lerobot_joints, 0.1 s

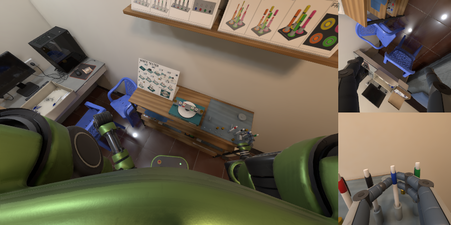R joints 77 10 38 90 -89 -41, 384 -591 122, 88 -47 -3, -47 -88 0, 6, tips 0 -12 144, 12 11 146, -12 11 146. L joints 35 -17 124 -26 -106 -32, 327 460 224, 42 39 -82, -90 5 -44, 126, tips 0 75 145, 12 -74 147, -12 -74 147. Torso joints 825. Base. Camera 94 4 990, 44 4 -90, 8 -100 0
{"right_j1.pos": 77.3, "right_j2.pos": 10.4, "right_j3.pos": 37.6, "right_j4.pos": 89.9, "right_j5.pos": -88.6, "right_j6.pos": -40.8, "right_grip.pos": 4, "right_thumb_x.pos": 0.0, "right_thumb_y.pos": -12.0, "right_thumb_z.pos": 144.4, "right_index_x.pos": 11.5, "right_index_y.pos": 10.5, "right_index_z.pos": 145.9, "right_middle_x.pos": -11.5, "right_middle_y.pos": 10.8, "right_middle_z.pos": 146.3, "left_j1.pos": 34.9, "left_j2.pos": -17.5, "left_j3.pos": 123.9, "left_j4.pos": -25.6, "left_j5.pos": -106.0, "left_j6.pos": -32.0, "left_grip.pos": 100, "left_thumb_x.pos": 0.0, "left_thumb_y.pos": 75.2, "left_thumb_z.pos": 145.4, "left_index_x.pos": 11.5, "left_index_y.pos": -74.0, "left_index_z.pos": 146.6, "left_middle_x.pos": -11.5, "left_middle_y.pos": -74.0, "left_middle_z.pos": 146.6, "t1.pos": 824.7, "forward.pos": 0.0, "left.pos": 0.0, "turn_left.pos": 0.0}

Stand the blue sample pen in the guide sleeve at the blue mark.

{"right_j1.pos": 77.3, "right_j2.pos": 5.2, "right_j3.pos": 50.8, "right_j4.pos": 89.7, "right_j5.pos": -88.6, "right_j6.pos": -33.1, "right_grip.pos": 0, "right_thumb_x.pos": 0.0, "right_thumb_y.pos": 1.8, "right_thumb_z.pos": 137.4, "right_index_x.pos": 11.5, "right_index_y.pos": -1.0, "right_index_z.pos": 140.8, "right_middle_x.pos": -11.5, "right_middle_y.pos": -1.8, "right_middle_z.pos": 140.6, "left_j1.pos": 35.0, "left_j2.pos": -17.5, "left_j3.pos": 123.9, "left_j4.pos": -25.6, "left_j5.pos": -106.0, "left_j6.pos": -32.1, "left_grip.pos": 100, "left_thumb_x.pos": 0.0, "left_thumb_y.pos": 75.2, "left_thumb_z.pos": 145.4, "left_index_x.pos": 11.5, "left_index_y.pos": -74.1, "left_index_z.pos": 146.5, "left_middle_x.pos": -11.5, "left_middle_y.pos": -74.1, "left_middle_z.pos": 146.5, "t1.pos": 824.7, "forward.pos": 0.1, "left.pos": 0.1, "turn_left.pos": 0.0}
